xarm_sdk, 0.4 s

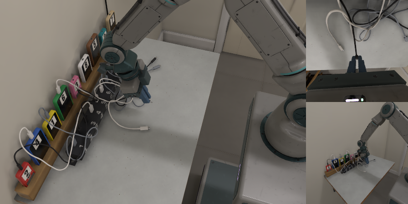R 490 -31 84, -35 -6 -94, 11 -99 2, 7. Base. Camera 281 528 891, 18 -55 -81, -95 -31 -1
arm.set_servo_cartesian([490.4, -31.3, 83.9, 178.8, 20.7, 6.1])
arm.set_gripper_position(54)
base.move(0.0, 0.0, 0.0)

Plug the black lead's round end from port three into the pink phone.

arm.set_servo_cartesian([498.4, -32.5, 105.6, 178.6, 6.8, 5.1])
arm.set_gripper_position(0)
